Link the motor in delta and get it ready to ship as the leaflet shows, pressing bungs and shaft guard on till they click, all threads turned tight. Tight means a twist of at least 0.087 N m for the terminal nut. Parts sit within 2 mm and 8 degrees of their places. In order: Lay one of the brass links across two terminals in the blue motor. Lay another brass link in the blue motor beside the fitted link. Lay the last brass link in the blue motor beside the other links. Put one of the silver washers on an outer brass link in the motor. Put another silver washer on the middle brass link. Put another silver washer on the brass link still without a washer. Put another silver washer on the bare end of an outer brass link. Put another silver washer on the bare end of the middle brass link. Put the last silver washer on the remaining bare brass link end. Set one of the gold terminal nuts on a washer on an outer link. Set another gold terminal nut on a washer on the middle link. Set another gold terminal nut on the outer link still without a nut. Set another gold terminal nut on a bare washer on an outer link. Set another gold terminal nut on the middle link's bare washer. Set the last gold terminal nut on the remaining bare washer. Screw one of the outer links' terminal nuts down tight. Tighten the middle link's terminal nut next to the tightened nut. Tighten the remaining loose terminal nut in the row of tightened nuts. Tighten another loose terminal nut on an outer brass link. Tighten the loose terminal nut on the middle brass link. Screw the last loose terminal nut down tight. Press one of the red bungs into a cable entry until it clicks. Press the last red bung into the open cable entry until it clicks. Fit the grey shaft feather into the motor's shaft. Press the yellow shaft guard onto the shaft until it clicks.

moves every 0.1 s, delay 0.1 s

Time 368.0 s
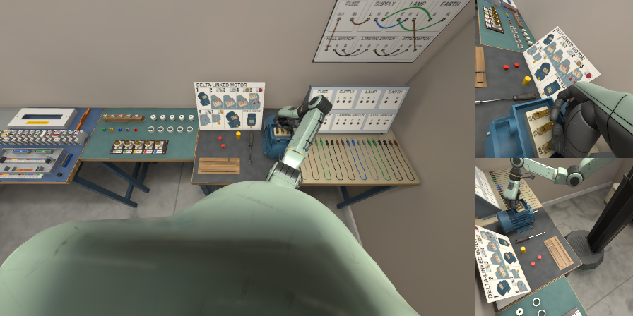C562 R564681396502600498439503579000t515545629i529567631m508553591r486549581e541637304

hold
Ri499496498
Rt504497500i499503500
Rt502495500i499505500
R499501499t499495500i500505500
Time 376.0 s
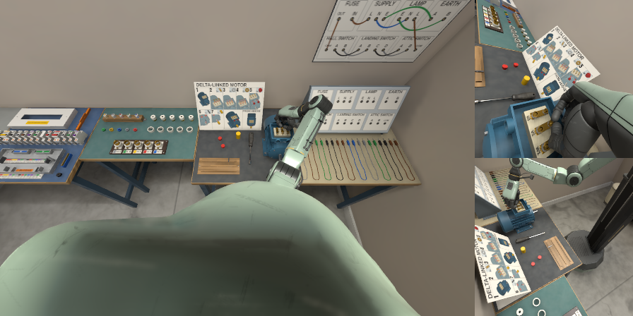C562 R564681396502600498439503579000t518547627i526566631m508553591r486549581e541637304

Rt505497500i500501499
Rt503494501i499505500
Rt500493501i499506500
hold
Ri500502500
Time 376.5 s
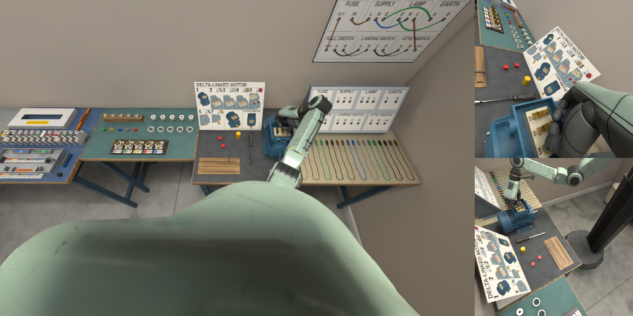C562 R564681396502600497439503579001t523542628i524570630m508553591r486549581e541637304

Rt499499500i501501500
Ri501500500
Rt500500501i499500500
Ri499501500m500499499r500499499
hold
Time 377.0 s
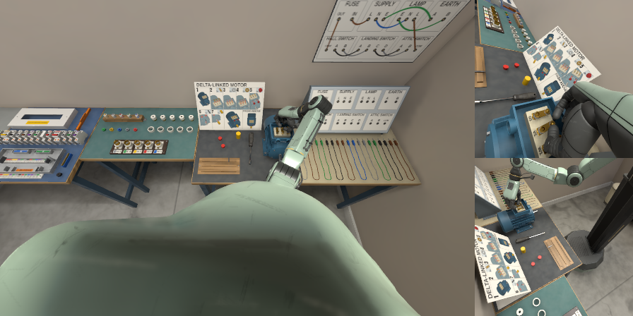C562 R563682396502600497439503579005t522539628i525572631m508553591r486549581e541637304

Rt500501500
R500499500499503500500m499500500
R500498500499507499500t500501500
R500498500498512499500i500499500
R500499500496515498500
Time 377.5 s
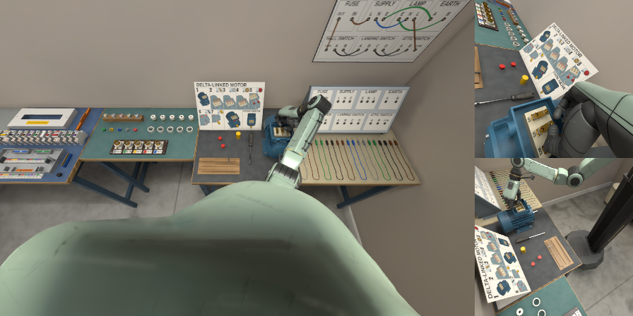C562 R564681396503600496445505583004t522540629i524573631m508553590r486548580e540638303

R500500500496517498500
R500501500496517498500
R500501500496516498500
R500501500497514498500
R501501500498510499500
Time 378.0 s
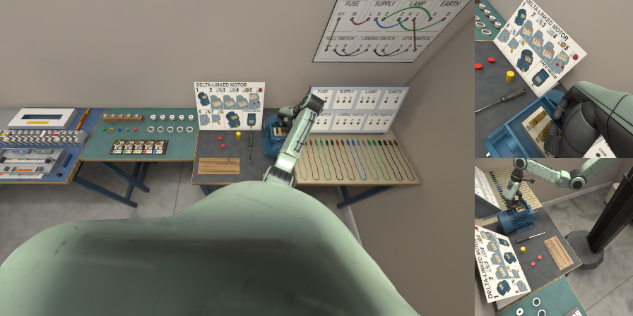C562 R564681396503599487473513595003t522540629i524573631m508553590r486548580e536641302

R500502500498506499500
R500501500499503499500
R500501500
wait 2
Ri500498500
Rt500504500i501495500
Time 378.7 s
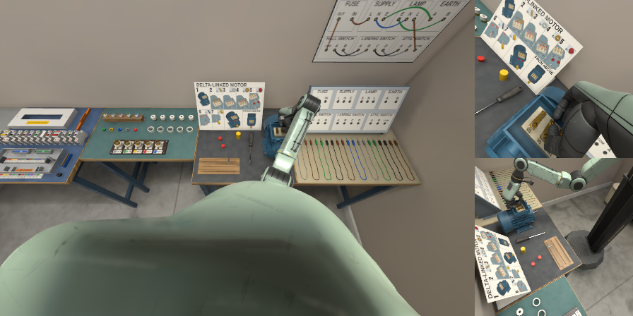C562 R564682395503599485482516597003t522540629i524573631m508553590r486548580e535641302

hold
Rt500504500i501495500
Rt500503500i500495500
Rt500499500i500499500
Rt501507496i501492495m500500498r500500498
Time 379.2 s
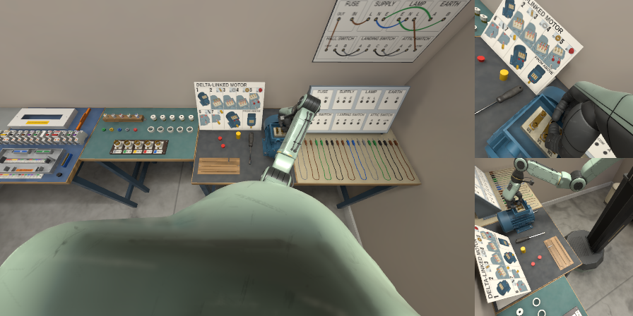C562 R564682395503599485482516597000t522544629i525567632m508553590r486548580e535642302

Rt503517490i504484489m500499496r500500496
Rt504524484i505477483
Rm500500496r500500496
Rt504525484i506476483m500500496r500500497
Rm500500496r500500497
Rm500500496r500501497
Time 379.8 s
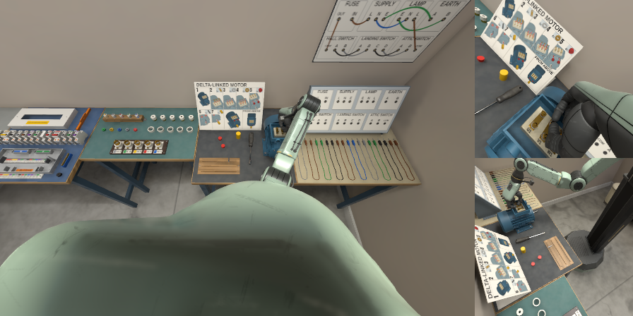C562 R564682395503599485482516597000t522544629i525567631m508552584r486548574e535642301

hold
Rt504525484m500500496r500501497
hold
Rm500501497r500501497
hold
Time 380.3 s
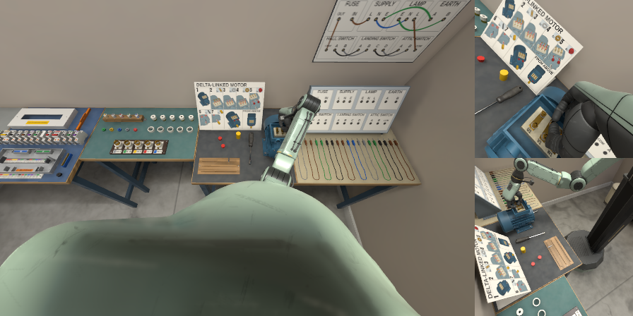C562 R564682395503599485482516597000t522544629i524567631m508552578r486550570e535642301

hold
Rm500501499r500502499
hold
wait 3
R500500500500506500500
R501500499500512500500
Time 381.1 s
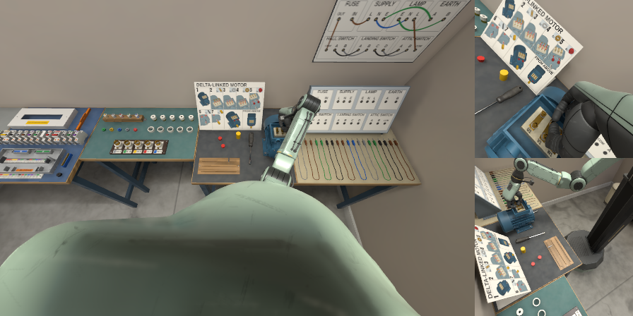C562 R564682395503599485483516597000t522544629i524567631m508554576r486552568e535642301

R501500499500514500500
R501500499500514500500
R501500499500514500500
R501500499500513500500
R501500499500513500500
